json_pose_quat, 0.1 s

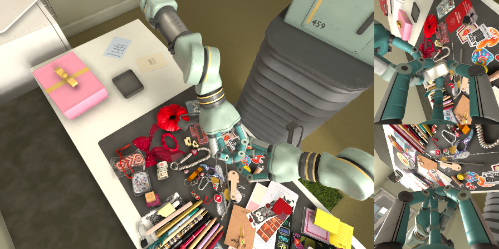R 511 -33 154, 19 67 -72, -97 2 -24, 9, tips 0 -14 145, 12 0 144, -12 0 144. L 485 -15 131, 20 -75 -63, -81 23 -54, 32, tips 0 30 147, 22 -2 144, -20 -5 144. Camera 722 -20 664, -36 -27 -90, -66 75 4
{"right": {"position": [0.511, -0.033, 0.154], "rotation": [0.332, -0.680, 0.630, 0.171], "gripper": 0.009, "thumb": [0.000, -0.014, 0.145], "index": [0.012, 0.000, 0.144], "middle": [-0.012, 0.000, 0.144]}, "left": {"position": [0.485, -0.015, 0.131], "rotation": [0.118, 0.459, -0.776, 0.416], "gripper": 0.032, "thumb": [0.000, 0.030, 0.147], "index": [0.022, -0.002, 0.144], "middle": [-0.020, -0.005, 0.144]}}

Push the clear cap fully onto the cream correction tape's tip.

{"right": {"position": [0.496, -0.026, 0.142], "rotation": [0.323, -0.687, 0.629, 0.169], "gripper": 0.024, "thumb": [0.000, 0.014, 0.127], "index": [-0.020, -0.012, 0.117], "middle": [0.020, -0.012, 0.117]}, "left": {"position": [0.498, -0.019, 0.142], "rotation": [0.117, 0.468, -0.771, 0.416], "gripper": 0.018, "thumb": [0.000, -0.005, 0.129], "index": [-0.014, 0.008, 0.120], "middle": [0.014, 0.008, 0.121]}}
